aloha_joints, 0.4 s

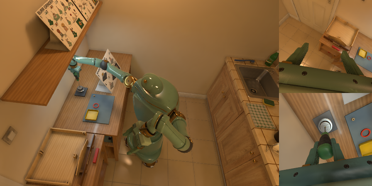R joints 62 89 -35 53 -148 129 70, 321 -748 1024, 1 0 -100, -45 89 -1, 29. L joints 136 34 -65 69 -128 127 -31, 532 205 1416, 57 -34 -75, -51 -86 0, 85. Torso joints 287. Camera 761 433 2195, -49 -41 -77, -71 70 7
[2.381, 0.598, -1.128, 1.211, -2.236, 2.216, -0.539, 0.77, 1.083, 1.545, -0.609, 0.921, -2.578, 2.251, 1.215, 0.26, 0.287]

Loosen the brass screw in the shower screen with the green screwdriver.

[2.383, 0.594, -1.129, 1.208, -2.237, 2.216, -0.539, 0.77, 1.085, 1.547, -0.626, 0.916, -2.565, 2.240, 0.238, 0.00, 0.287]
